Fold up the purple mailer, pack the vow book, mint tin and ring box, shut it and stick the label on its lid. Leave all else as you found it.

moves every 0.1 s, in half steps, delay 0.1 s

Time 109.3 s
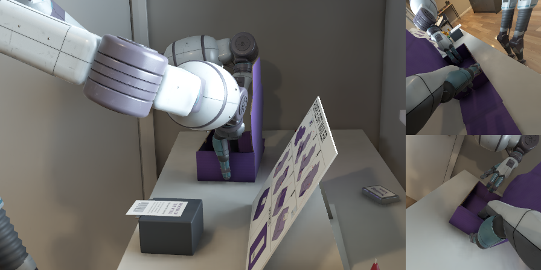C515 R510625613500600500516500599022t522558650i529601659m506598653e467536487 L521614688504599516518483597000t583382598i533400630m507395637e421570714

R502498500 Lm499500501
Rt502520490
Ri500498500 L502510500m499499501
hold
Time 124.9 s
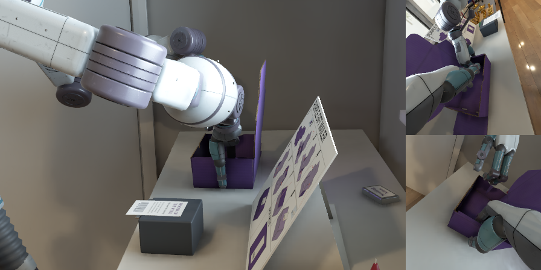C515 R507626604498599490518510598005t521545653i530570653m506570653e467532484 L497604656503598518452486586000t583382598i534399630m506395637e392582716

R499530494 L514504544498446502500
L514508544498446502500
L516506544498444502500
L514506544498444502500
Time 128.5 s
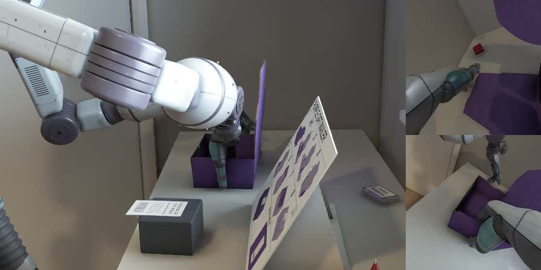C515 R507627604498600491519509598005t521544653i530569652m506570653e467533483 L514629698497600498419496442000t583382598i534399630m506395637e385604685

L502518500
L502516502
L502512502
hold
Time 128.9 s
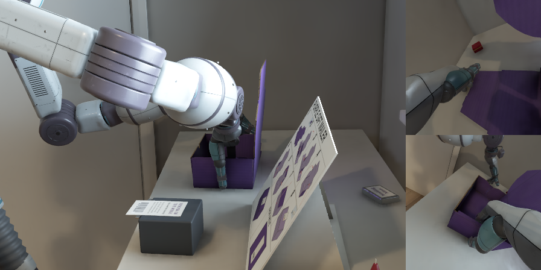C515 R507627604498600491519509598005t521544653i530569652m506570653e467533483 L515632698497600498419497442000t583382598i534399630m507395637e384604685

hold
L502508500
L502510498
L501510492m501499501
L500510484m501499502
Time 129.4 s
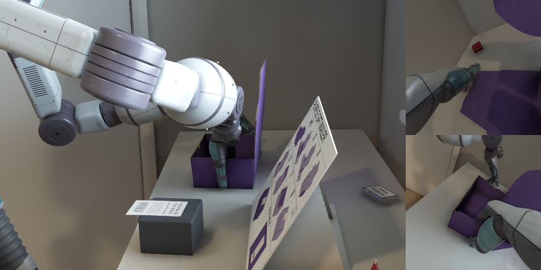C515 R507627604499600491519509598005t521544653i530569652m506570653e467533483 L515632698498600499419497442000t583382598i534399630m506395636e383604684

L499510482
L499510482
L500508486
L501506492m500500502
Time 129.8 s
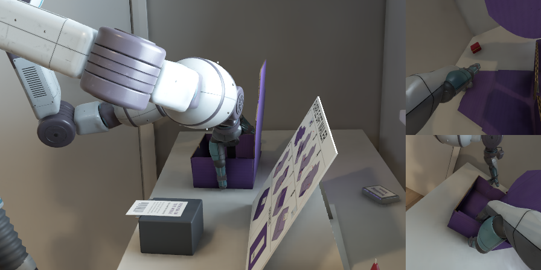C515 R507627604499600491519509598005t521544653i530569652m506570653e467533484 L514632695498600499419498441000t583382598i534399630m507394637e383605683

L503500495
L503490495
L503472495m501502501
L503454492m501503500
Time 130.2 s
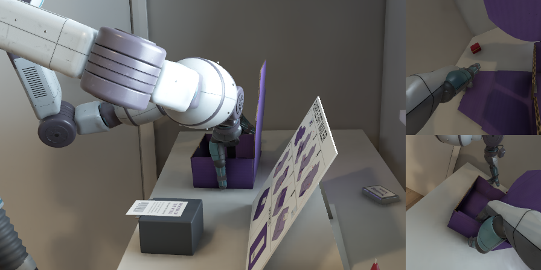C515 R507627604498600491519509598005t521544653i530569652m506570653e467533483 L514630695497600499419497441000t583382598i534400630m506393639e383605683

L502440484m501503499
L499430476m501503499
L497426466m501504499
L496426458m501503499
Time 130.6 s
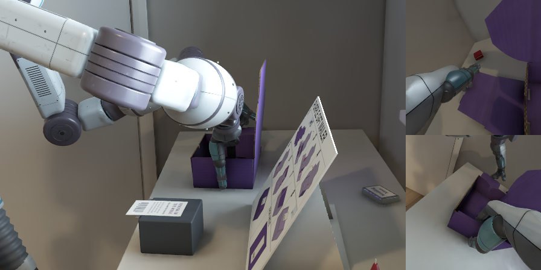C515 R507627604498600491519509598005t521544653i530569652m506570653e467533483 L513616692498600499419497441000t583382598i534399630m507394639e387604684

L495430448m500503499
L494436440m500503498
L493444434e535498487
L492452428
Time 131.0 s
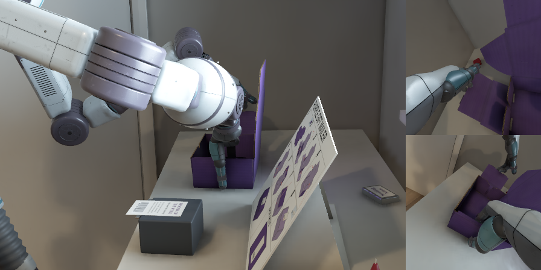C515 R507627604498600491519509598005t521544653i530569652m506570653e467533483 L512601680498600499419497442000t583382598i534399630m507395637e393604682

L489464423
L489474419m500501500
L491486419
L491498420
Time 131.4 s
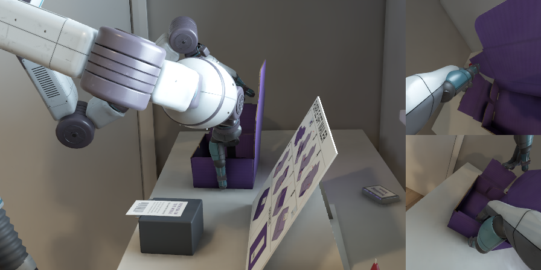C515 R507627604498600491519509598005t521544653i530569652m506570653e467533483 L509593664498600499419497442000t583382598i534399630m507396636e399605676

L492510426m500500501
L493520434
L494534444i499499501m500500501e488510475
L495544452m500500501e481510480
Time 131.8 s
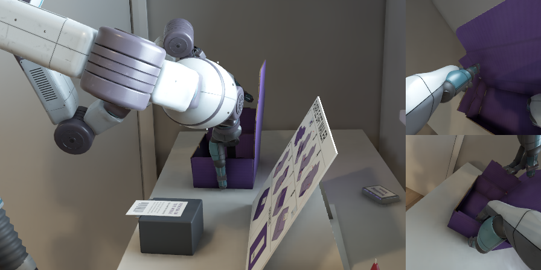C515 R507627604499600491519509598005t521544653i530569652m506570653e467533484 L506595648498600499419498442000t583382598i534401629m507395637e401607668

L497546466
L499542480i498497500
L503530492
Li498496499m502503504
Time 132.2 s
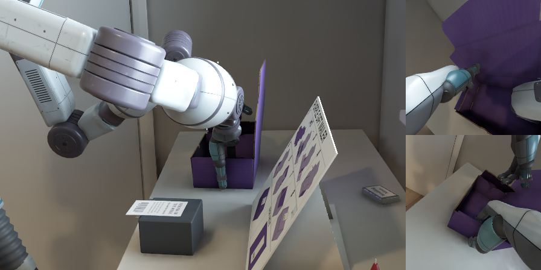C515 R507627604498600491519509598005t521544653i530569652m506570653e467533484 L505601641498600500418498442000t583382598i535402631m505393635e398609665

Li497495498
Lm503504505
Li497494497m503504506
L503510504496504503500m504505506
L501508506496512501500i496494497m504505507
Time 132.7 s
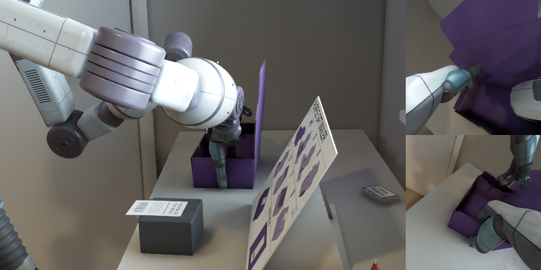C515 R507627604499600491519509598005t521544653i530569652m506570653e467533484 L505602641497600500418498442000t583382598i535402631m504393634e397609665

L499506508496526501500i496493497
L497506510494536503500m505505508
L496504515494542503500i495493496
L494504515494546501500m505504508
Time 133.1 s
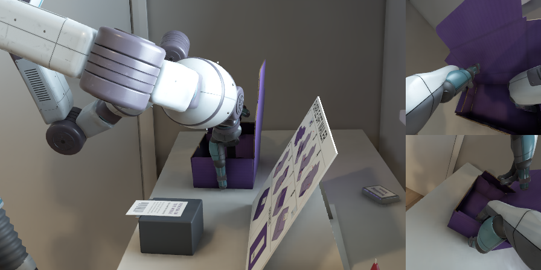C515 R507627604499600491519509598005t521544653i530569652m506570653e467533484 L504601642497600501409498458000t583382598i534401631m505395635e395607671

L496506515494546501500m505503508
L498506516494546503500
L500506516494546503500m505501509
L502506514494546503500i496496496m505499509
